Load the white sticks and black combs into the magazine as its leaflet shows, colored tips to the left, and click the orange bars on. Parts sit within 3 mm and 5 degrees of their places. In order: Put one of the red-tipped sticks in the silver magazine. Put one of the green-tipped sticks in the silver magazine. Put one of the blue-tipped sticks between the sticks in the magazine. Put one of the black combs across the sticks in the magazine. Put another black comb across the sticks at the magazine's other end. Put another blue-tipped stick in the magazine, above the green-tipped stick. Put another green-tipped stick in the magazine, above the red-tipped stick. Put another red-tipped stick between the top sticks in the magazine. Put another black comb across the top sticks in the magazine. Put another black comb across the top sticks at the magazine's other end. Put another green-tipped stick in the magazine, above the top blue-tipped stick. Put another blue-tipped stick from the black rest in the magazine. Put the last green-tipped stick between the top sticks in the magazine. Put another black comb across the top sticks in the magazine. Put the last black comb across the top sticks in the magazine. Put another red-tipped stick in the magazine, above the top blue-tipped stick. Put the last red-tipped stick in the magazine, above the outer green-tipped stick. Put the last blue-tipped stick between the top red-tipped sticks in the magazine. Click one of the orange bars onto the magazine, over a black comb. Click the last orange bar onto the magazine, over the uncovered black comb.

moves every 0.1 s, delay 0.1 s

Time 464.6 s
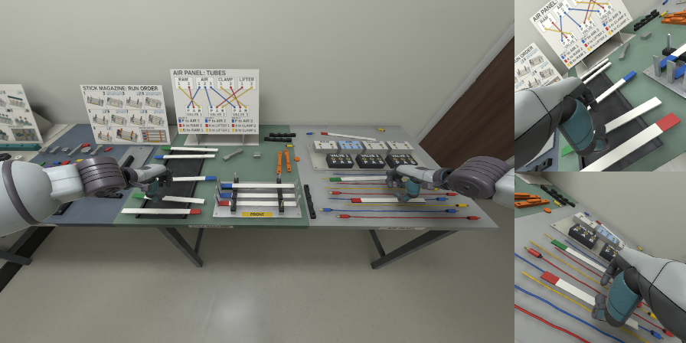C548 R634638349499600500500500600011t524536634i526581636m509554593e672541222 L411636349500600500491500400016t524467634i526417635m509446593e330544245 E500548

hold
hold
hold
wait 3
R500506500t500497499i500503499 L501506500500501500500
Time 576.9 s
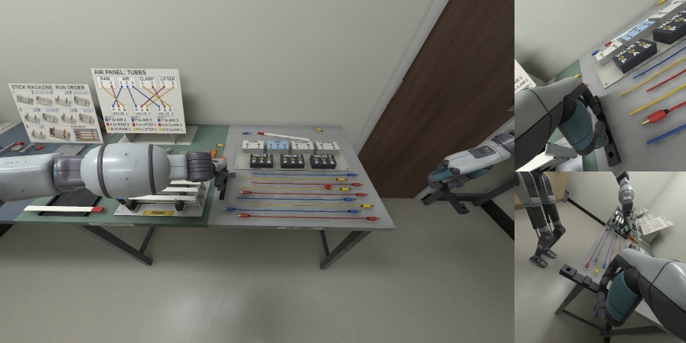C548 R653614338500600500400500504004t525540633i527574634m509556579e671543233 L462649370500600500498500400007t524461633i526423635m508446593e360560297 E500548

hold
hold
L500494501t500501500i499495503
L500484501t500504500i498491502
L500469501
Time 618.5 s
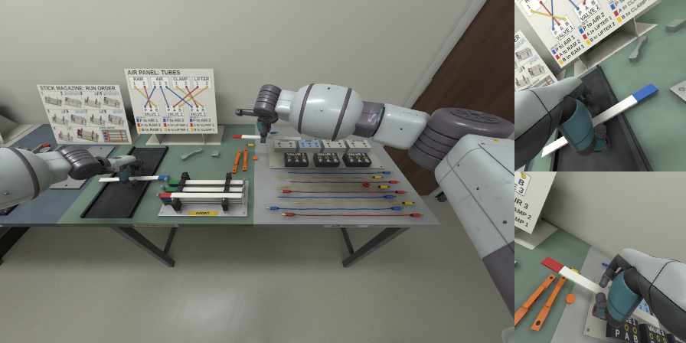C548 R505617408501600501513499599005t524539633i527574636m509556579e604556323 L365650376500600500504500400015t525467633i526417635m509445592e333540254 E500548

R445499460e470504512
R445500459499498500500e466504512
R445499459499498500500e464504511
R445500459499498500500e461504511
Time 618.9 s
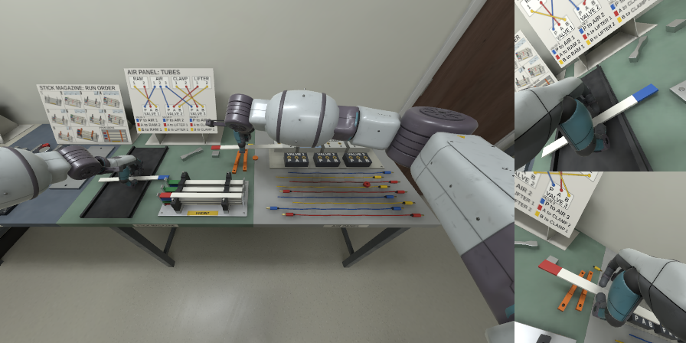C548 R481617389500600501510499600005t524539634i528574635m509556578e589558329 L365650376500600500504500400015t525467633i526417635m509445592e333541254 E500548

R445500459499498500500e458505511
R445501459499497500500e456505510
R446501460e454505508
R451502463500498499500e456506506
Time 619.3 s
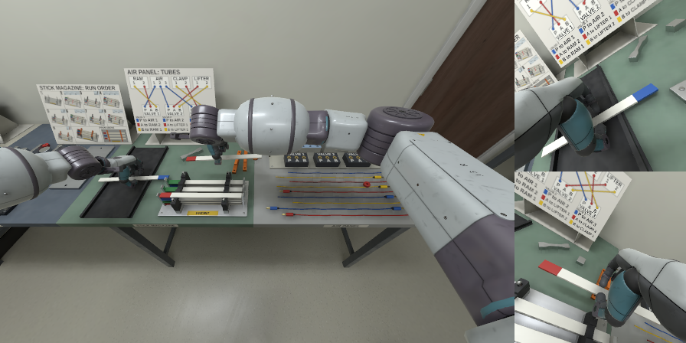C548 R461617375500600500507500600005t524539634i528574635m509556578e577559332 L365649376500600500504500400015t525467633i526417635m509445592e333540254 E500548

R457505467500498499500e460507503
R469508476e471507501
R481508486
R492506494
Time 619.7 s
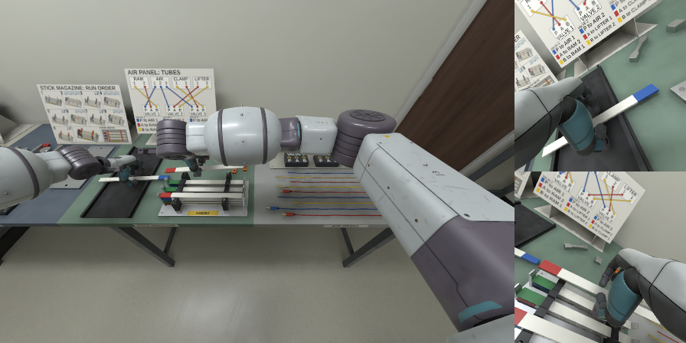C548 R446619364501600500505500600005t524539634i528574635m509556578e561562334 L365650376500600500504500400015t525467633i526417635m509445592e333541254 E500548

hold
hold
hold
hold
hold
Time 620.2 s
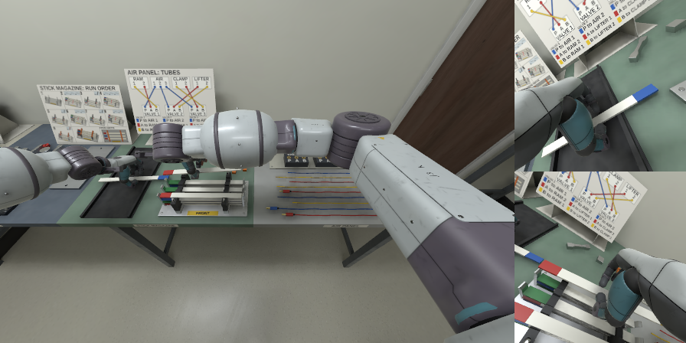C548 R445620363501600500505500600005t524539634i528574635m509556578e559563333 L365650376500600500504500400015t525467633i526417635m509445592e333541254 E500548

hold
hold
hold
L500500499
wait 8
R500503500500500501500 Lt500497500i500503500
R501506499500500503500 Lt500495500i500505500
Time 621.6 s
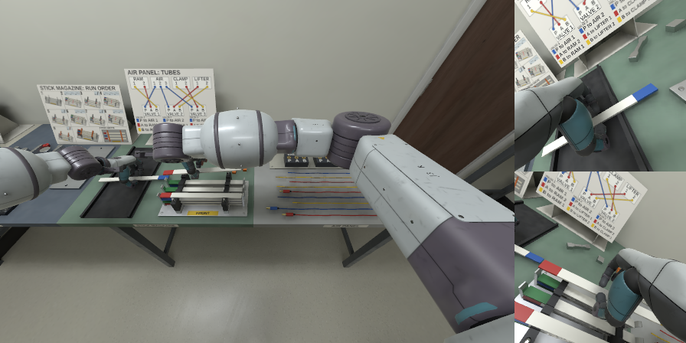C548 R445620363501600500505500600005t524539634i528574635m509556578e559563333 L365650376500600500504500400015t525467633i526417635m509445592e333541254 E500548

R501510499500499504500 Li500505500
R502512499500499505500 Li500505500
R502515499500500505500 Li501505500
R501517499500500505500e509511497 Lt500499500i501505500
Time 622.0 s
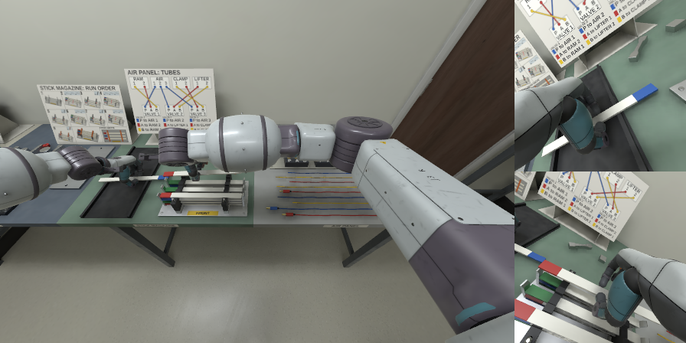C548 R445624362497600500504500600005t524539634i528574635m509556578e562566332 L365650376500600500504500400008t525462633i526422636m509445592e333541254 E500548

R500518499 Lt499502500i500501500
R500517499 Lt500499499i500502499m500500499
R500514499500500501500 Lt500496497i500504497m500501496
R500511500 Lt501494497i501505497
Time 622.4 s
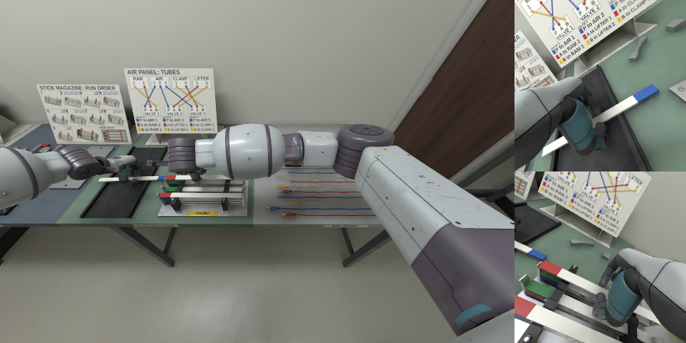C548 R445630362492600500504500600005t524539634i528574635m509556578e564570331 L365649376500600500504500400007t524463633i527425636m509445592e333540253 E500548

Lm500500496
Lt501494498i501506498m500500496
Lm500500496
Li501506498m500500496
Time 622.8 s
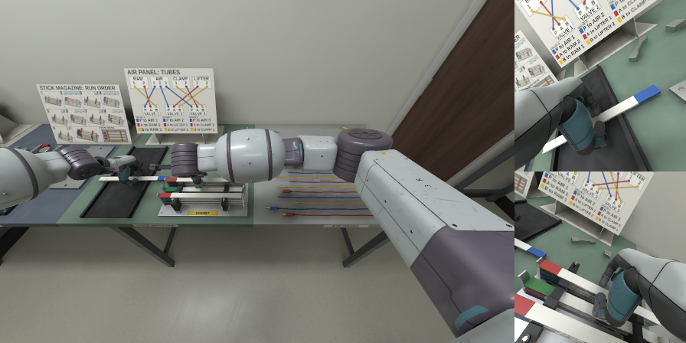C548 R445633362491600500504500600005t524539634i528574635m509556578e564572330 L365649376500600500504500400005t525461632i527427634m509446587e333541253 E500548

Rt502507497i500493496 Lt501493498i501506498m500500496
Lm500500496
Lm500500497
Lm500499497
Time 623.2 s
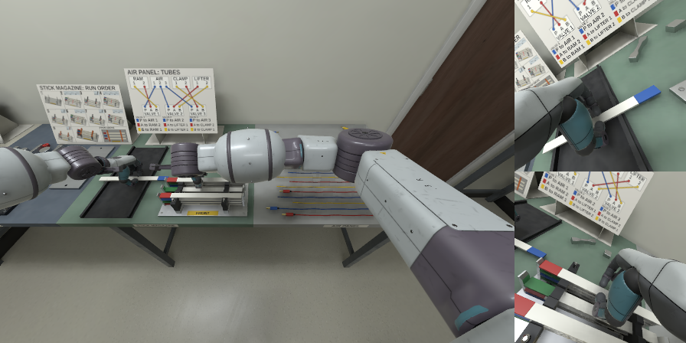C548 R445633362491600500504500600006t525539634i527574635m509556578e564572331 L365649376500600500504500400004t525461632i527427635m509446582e333540253 E500548

hold
hold
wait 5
Rt501504499i501496498 L500498500
Rt500501500i500499500 L500494500
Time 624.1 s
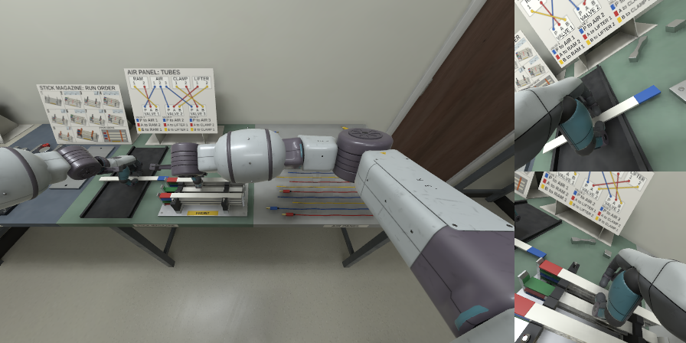C548 R445633362491600500504500600006t525539634i527574635m509556578e564572331 L365649376500600500504500400005t525461633i527427635m509445579e333540253 E500548

Rt500499500i500501500 L500485500
L500476500
Rt500498500i500502500 L501464500500502501500
Rt500496500i499505500m500499505 L504456499500505501500e496490486
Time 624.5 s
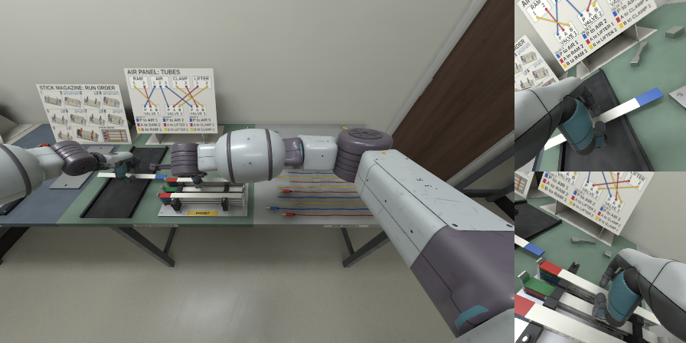C548 R445633362491600500504500600007t525538634i527574635m509556578e565572330 L365643376500600500504500400004t524461633i527428634m509445579e332540251 E500548

Rt500498499i499505500m500498509 L510449497500511500500e496488485
Rm500498509 L514445496500516500500
Ri500502500m500500507 L520441495500522500500
R500499500m500500506 L523440494499525500500
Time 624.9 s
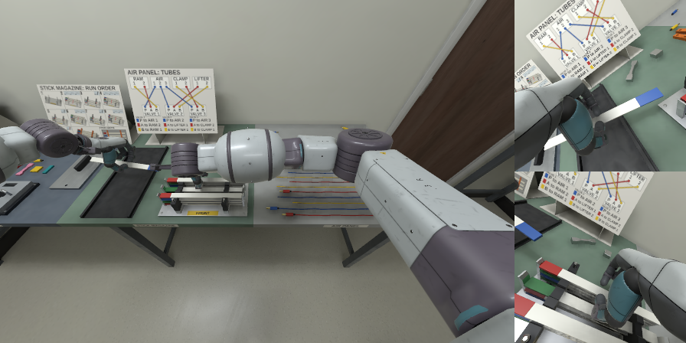C548 R445633362491600500504500600010t524536633i526579635m509554587e564572331 L369622374499600501488501401004t525461633i527428634m509445579e330536245 E500548

R501492500 L525443493499527500500
R503484500 L525450493499528500500
R512479499e511487502 L526463492499530499500
R524480496500500499500e523486501 L527476493499530499500
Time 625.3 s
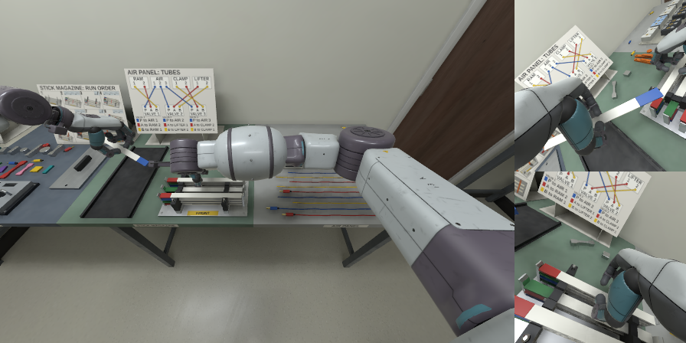C548 R446629362491600500504500600011t524536633i526580635m509554592e565571331 L379601371498600501452500412004t525461633i527429634m509445579e330534242 E500548

R541486495e539489497 L528490492499531499500
R554493492e552493492 L529497493499531500500
R563496492499499499500e560494487 L529500493499531500500
R566496491e563492483 L529500493499531499500e508493527
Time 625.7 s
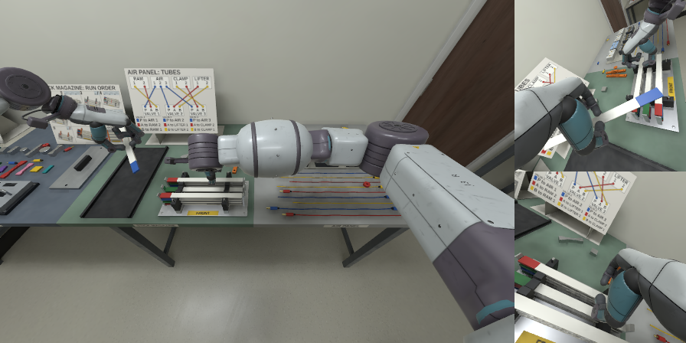C548 R463624359492600501504500600011t525536633i526580635m509554592e579567330 L390596368499600502420500440004t525461633i527429634m509445579e331532247 E500548

R567496490e564491478 L528501492499532499500
R566495490500500498500e563490475 L528500492499532500500
R566495490e562489471 L529501492499531500500
R566496490499499498500e562489466 L529501492499531500500
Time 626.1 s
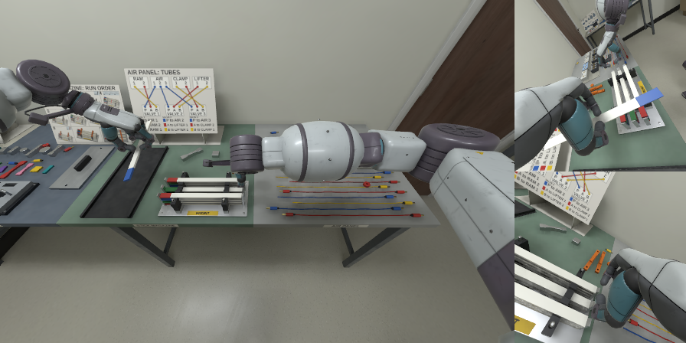C548 R489622355494600501503499600011t525536633i526580635m509554592e605564321 L401596365500600502402500479004t525461633i527429634m509445579e334530257 E500548

R567496491e562487461 L528501492499531500500
R566495491e560486457 L529500492499532500500
R567496490499500499500e558486453 L529502492498532500500
R566495490e555486449 L529502492499531501500
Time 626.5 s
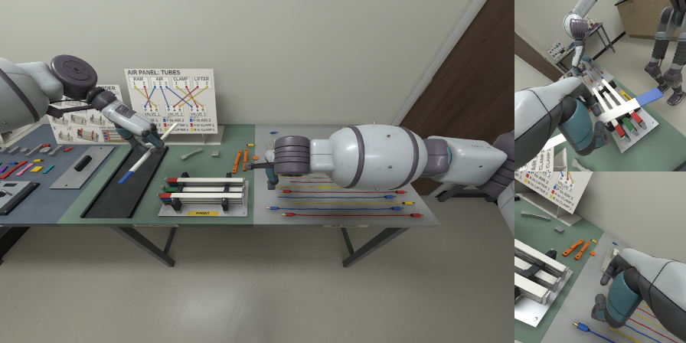C548 R519620351495600500502500600011t525536633i526580635m509554592e635558301 L413596361501600502404500527004t525461633i527429634m509445579e341528272 E500548

R566495491500500498500e552485445 L529501492499531501500
R566495490e548484441 L529501491499532501500
R566495490500499499500e545485436 L529502492499532500500
R566496490499499499500e541484434 L529507492499531500500t502492496i501504499m500499500
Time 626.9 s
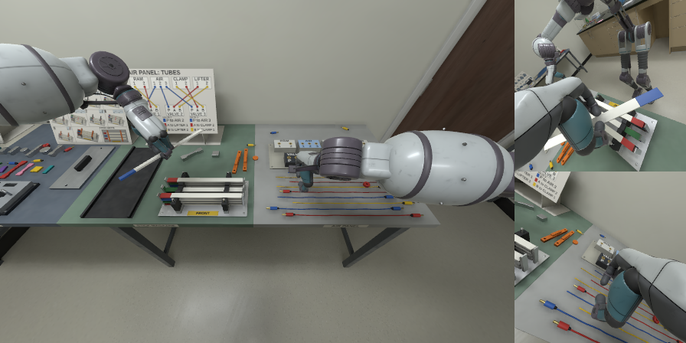C548 R542618347497600501502499600011t524536633i526580635m509554592e650553284 L423597358501600501421500561004t525461633i527429634m509445579e347526282 E500548

R565494491e536483433 L529514492499531501500
R565494491e530484432 L528521492500531501500
R566495490500500499500e525486431 L528531491500531501500
R566495490e520486432 L528535492500530500500
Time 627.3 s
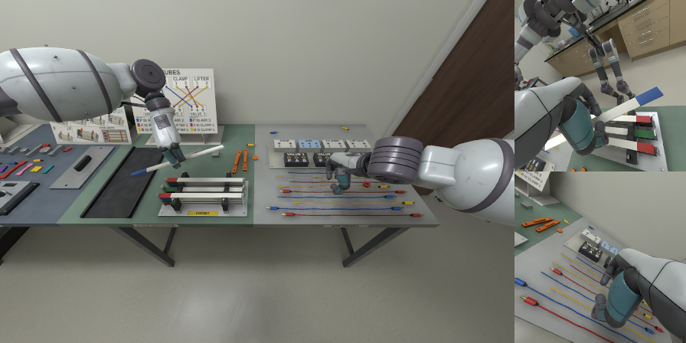C548 R568616343498600500501500600011t525536633i526580635m509554592e665547257 L434603354501600501453500589004t525461633i528428635m509444579e356527294 E500548

R564495491500500499500 L525538493499527500500
R560496492 L520536494499522501500
R549496493500499499500 L513528496500515501500
R536498494 L508520497501509500500
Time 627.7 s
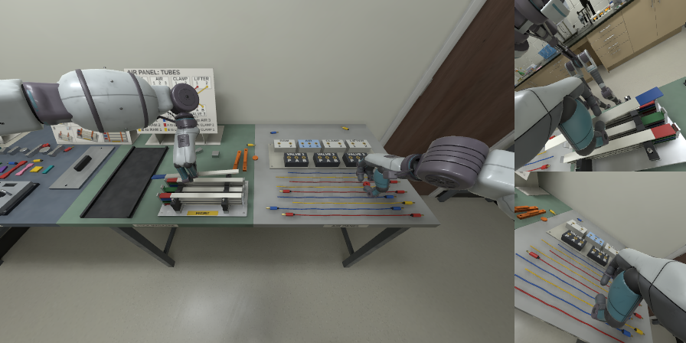C548 R593614339499600500501500600011t524536633i526580635m509554592e671541231 L443617351501600500487500599004t525461633i528428635m509444579e366532306 E500548

R518498497 L502511499
R506499499
hold
hold
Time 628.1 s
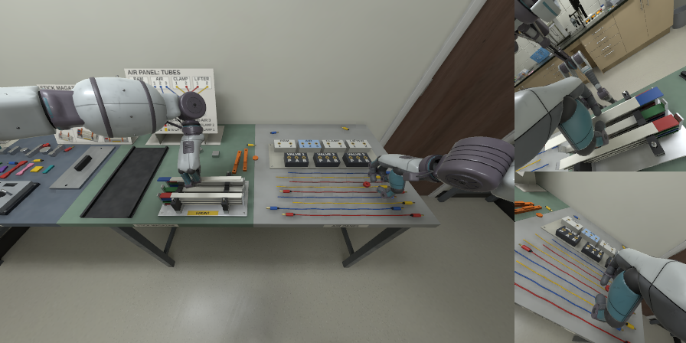C548 R601614338500600500500500600011t524536633i526580635m509554592e672540222 L445621351501600500492500600004t525461633i528428635m509444579e369535308 E500548

L501500500
hold
hold
hold
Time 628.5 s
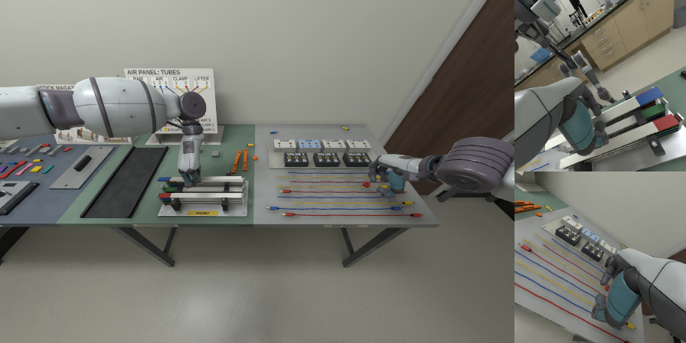C548 R600614338500600500500500600011t524536633i526580635m509554592e672540222 L445621351501600500492500600004t525461633i528428635m509444579e369535308 E500548

L500503500
L500506500
L500510500500500501500
L499512500500501501500
L500515500e505503504
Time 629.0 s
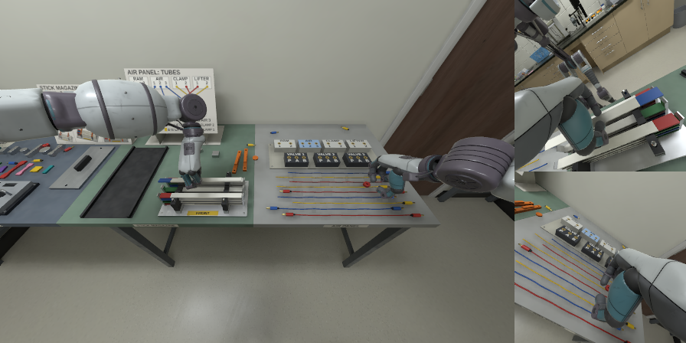C548 R600614338500600500500500600011t524536633i526580635m509554592e672540222 L445623351500600500492500600004t525461633i528428635m509444579e369536308 E500548

L500516501
L500517501500500501500
L499518499
L500515499
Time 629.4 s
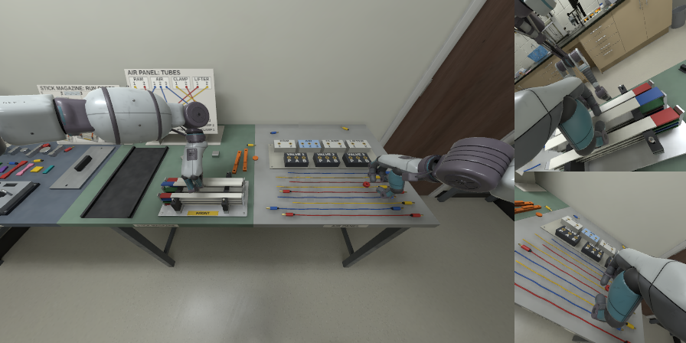C548 R600614338500600500500500600011t524536633i526580635m509554592e672540223 L445630351500600500493500600004t525461633i528428635m509444579e371538310 E500548

L500510500
hold
L500502500i500503499
hold
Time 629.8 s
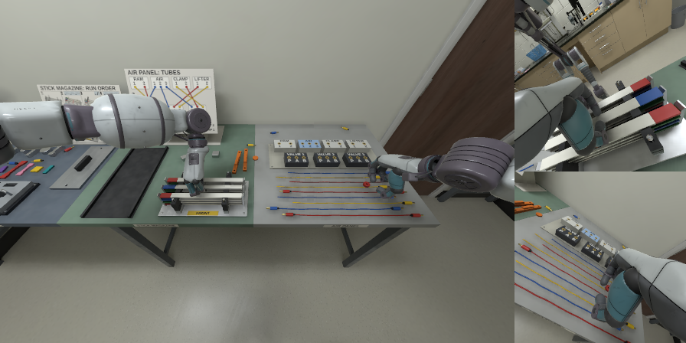C548 R600614338500600500500500600011t524536633i526580635m509554592e672540223 L445634351499600500493500600004t525461633i528428634m509444579e371541310 E500548

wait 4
Lt501496498i500502500
Lt500499500i500501500
Lt500501500i500499500
Lt500501500
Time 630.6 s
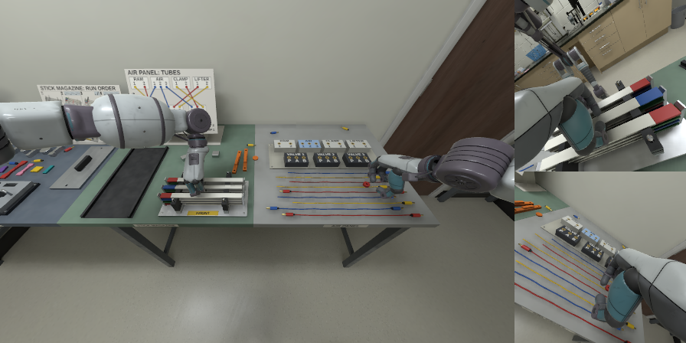C548 R600614338500600500500500600011t524536633i526580635m509554592e672540223 L444634351499600500493500600005t525461633i527428634m509444579e371541310 E500548

Lt500501500i500498500
Lt500502500i500498500
L500502500t500506500i499495500
Li499494500
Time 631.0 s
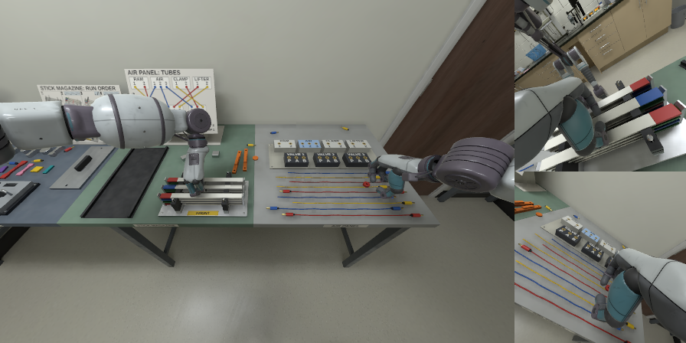C548 R600614338500600500500500600011t524536633i526580635m509554592e672540223 L445634351499600500493500600006t525462633i527427634m509444579e371541310 E500548

Lt500506501i499494501
hold
L500498501t500504501
R500500501 L500489501i500497502
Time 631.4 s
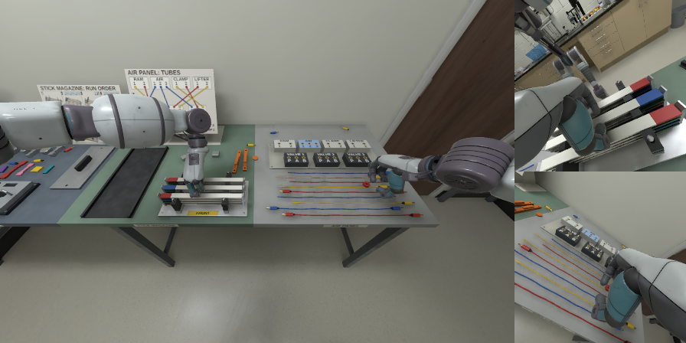C548 R600614338500600500500500600011t524536633i526580635m509554592e672540223 L445634351499600500493500600013t525467632i526422633m509444579e371541310 E500548

L501481502500497500500i500499501e497489498
L502475505500493500500t500497500m500501506e497487498
L505479509500486500500t500495500m500502509e497491498
L508487514499479500500m500502509e498497498
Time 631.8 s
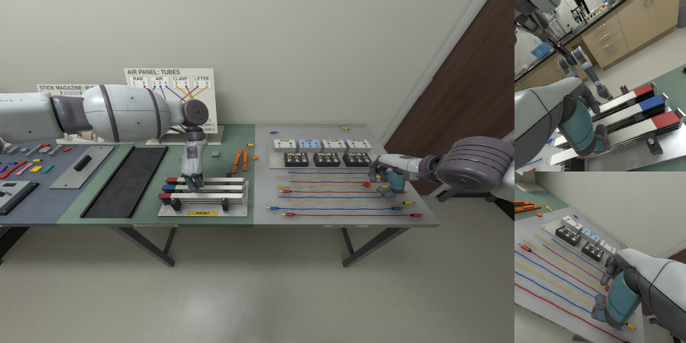C548 R601614338500600500500500600011t524536633i526580635m509554592e672539222 L445626352499600500486499599015t525468633i526420635m509445582e370537309 E500548

L509496518499473500500t499497500m500500507e497502497
L510501521500469499500m500499505e496504496
L511504521500468499500e494505495
L511503521500468499500e493504494
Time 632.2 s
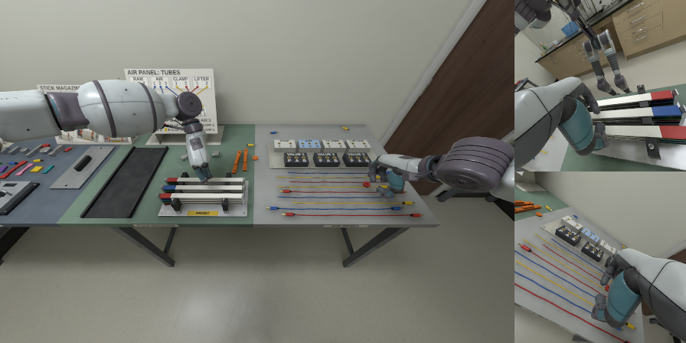C548 R601614338500600500500500600011t524536633i526580635m509554592e672540222 L449625360499600499451500587011t524464633i526420635m509446591e370537308 E500548

L511503520500468499500e492504493
L511500522501467499500e491502492
L511501521501467499500m500500501e491501492
L511501521501467499500e491500492
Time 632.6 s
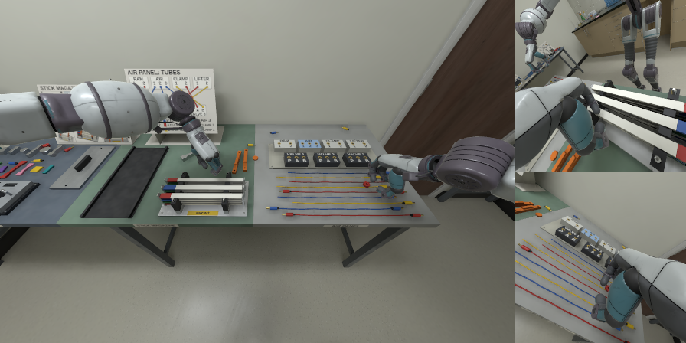C548 R601614338500600500500500600011t524536633i526580635m509554592e672540222 L454625368499600499418500557010t524464633i526420635m509445592e368538307 E500548

L511500521501468499500e492497493
L511500521501468499500e493495494
L512501520501468500500
L512500521501467500500
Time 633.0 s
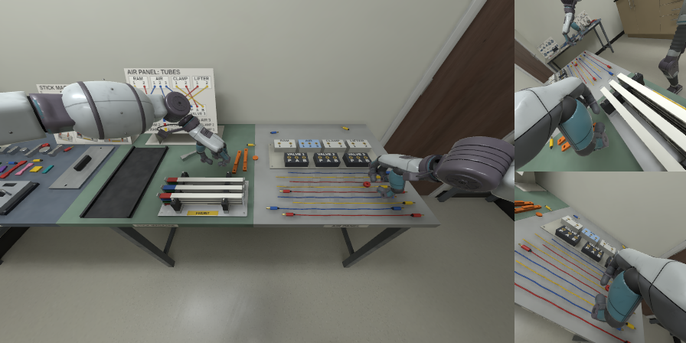C548 R601614338500600500500500600011t524536633i526580635m509554592e672539222 L459625376499600498401499516010t524464633i526420635m509445593e365536305 E500548

L512499521502467499500e498486497
L512500520502468499500e502479500
L513499520502468499500e508473505
L513501519501469500500e515465509
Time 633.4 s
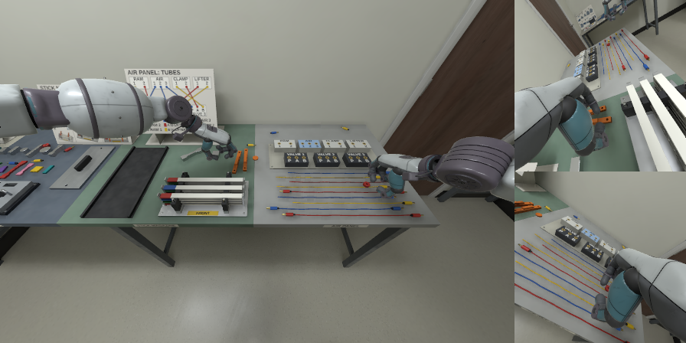C548 R601614339500600500500500600011t524536633i526580635m509554592e673540223 L463625385500600499404499472011t524464633i526420635m509445593e365531305 E500548

L512501519501471500500e521460512
L511500516501475500500e529455515
L509504513501478500500e536453517
L508501513501481500500
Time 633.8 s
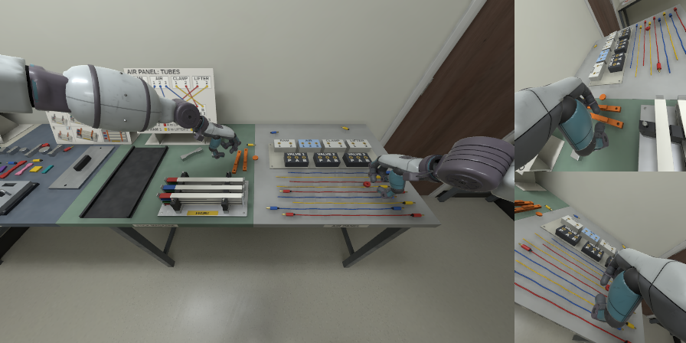C548 R601614338500600500500500600011t524536633i526580635m509554592e672539222 L468626392500600499424499435010t524464633i526420635m509445593e377512310 E500548

L507502511501483501500e542458515
L506505509500484501500e528479511
L506503509500484501500e509501506
L505504511500483501500e490525503
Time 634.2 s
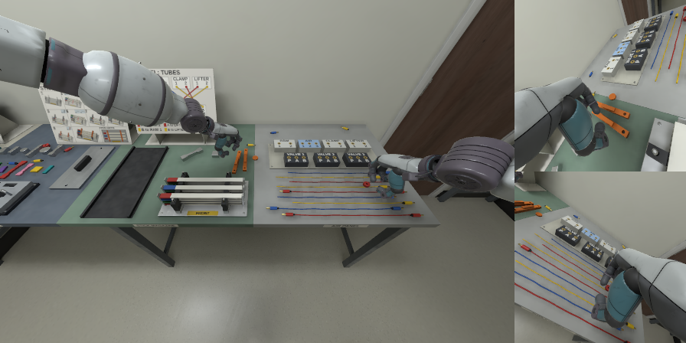C548 R600614338500600500500500600011t524536633i526580635m509554592e672540222 L470627396500600499439499421010t524464633i526420635m509445593e387502315 E500548

Re500500500 L507505516501477501500e483546503
L508508519501472500500e486555505
L508510520501472500500e501544510
L508513516501476501500
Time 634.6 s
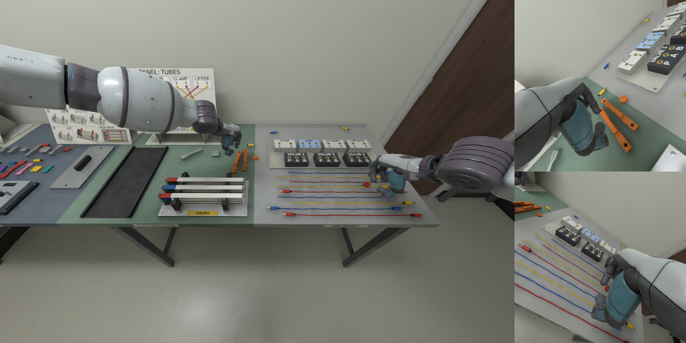C548 R601614338500600500500500600011t524536633i526580635m509554592e673540222 L474629402501600499468499405010t524464633i526420635m509445593e384517316 E500548

L507514510501484501500
L505513505501491501500
L501508502501496501500
hold
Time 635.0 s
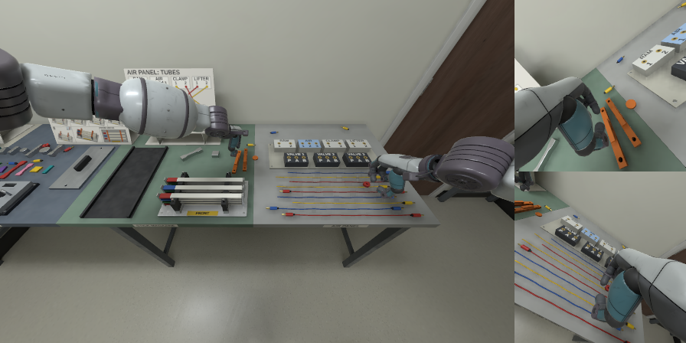C548 R600614338500600500500500600011t524536633i526580635m509554592e672540222 L476634406500600499488499401010t524464633i526420635m509445593e388525320 E500548

hold
hold
hold
hold
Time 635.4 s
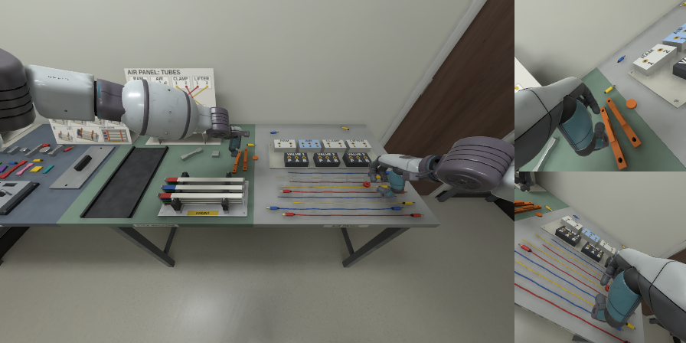C548 R601614338500600500500500600011t524536633i526580635m509554592e672540222 L476634406500600500488500401010t524464633i526420635m509445593e388526321 E500548

hold
L499501500
L499507499
L499514499
L500522498e502512502
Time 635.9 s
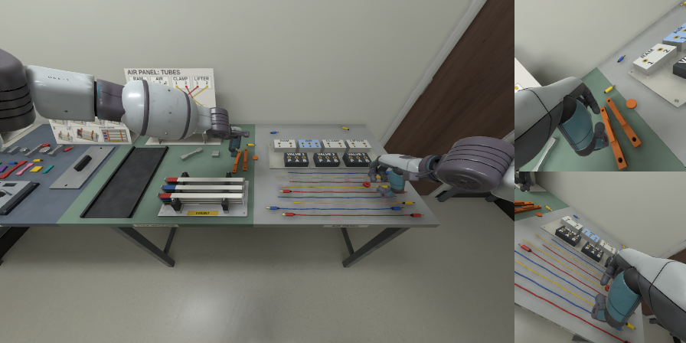C548 R601614338500600500500500600011t524536633i526580635m509554592e672540222 L476635406500600500488500401010t524464633i526420635m509445593e388527321 E500548

L500525499e504512503
L499524499
L499521499
L500514499
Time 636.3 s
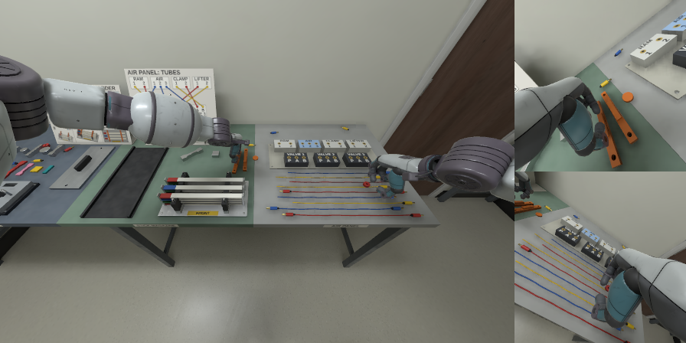C548 R601614338500600500500500600011t524536633i526580635m509554592e672540222 L475644406500600500488500401010t524464633i526420635m509445593e390532322 E500548

L500510499
hold
Li499499501
hold
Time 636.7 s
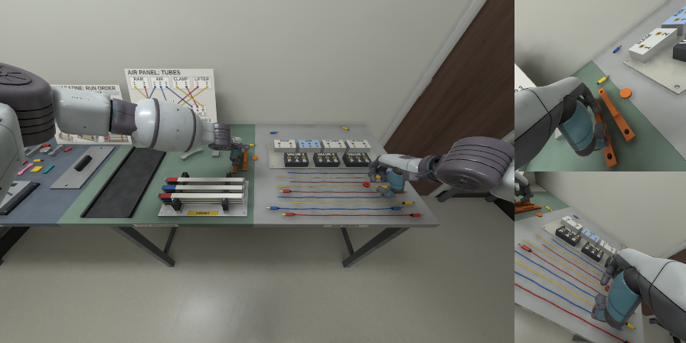C548 R601614339500600500500500600011t524536633i526580635m509554592e672540223 L476648406500600500488500401010t524464633i526421634m509445593e390535323 E500548

hold
L497504500t501500501
L494503500i500498502
L488503500
L484503500i499498502
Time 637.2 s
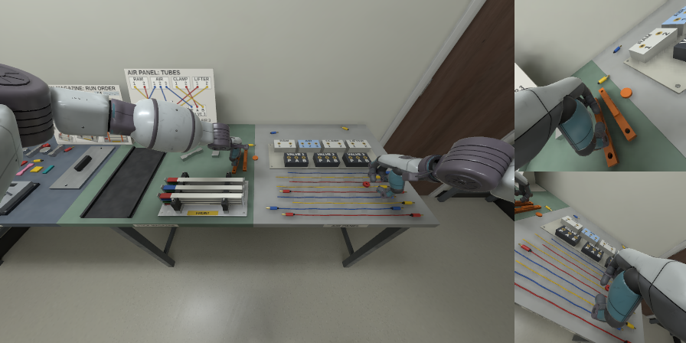C548 R600614338500600500500500600011t524536633i526580635m509554592e672540223 L474648406500600500488500401010t525463633i526420635m509445593e389535322 E500548

L482503500t500501501e490498494
L482503500e490498494
L484503500i499498502e490502494
L488504500t499501501e490506494
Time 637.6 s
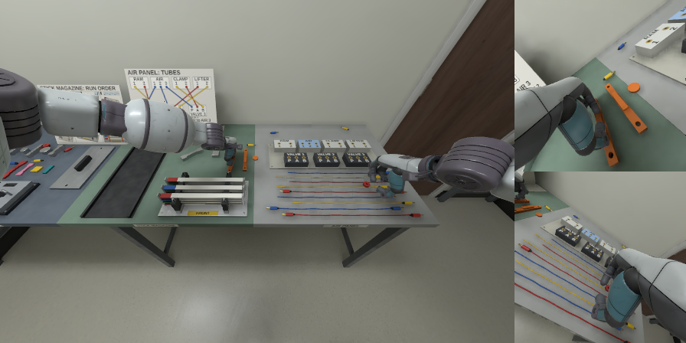C548 R601614338500600500500500600011t524536633i526580635m509554592e672540223 L468648406500600500488500401010t525463633i526420635m509445593e386534320 E500548

hold
L496504500t499502500
hold
Li499498502
hold
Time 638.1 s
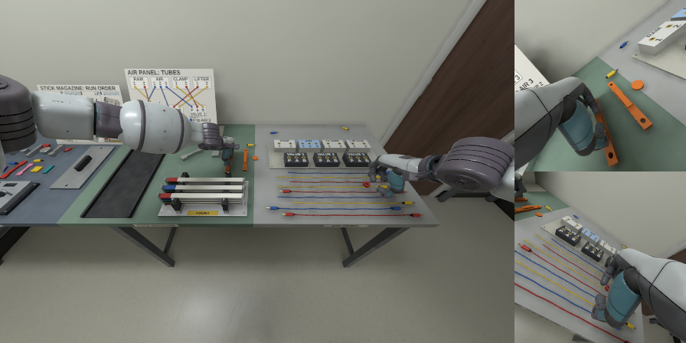C548 R600614338500600500500500600011t524536633i526580635m509554592e672540223 L466648406500600500488500401011t524465633i526420635m509445593e383536318 E500548

L499499499t500503500i499495502
L499491499
L499478500500502500500t500501500i499495501
L500466501500503500500t500499500i500500499e493477494
L500462501500508500500i500502499e493473493
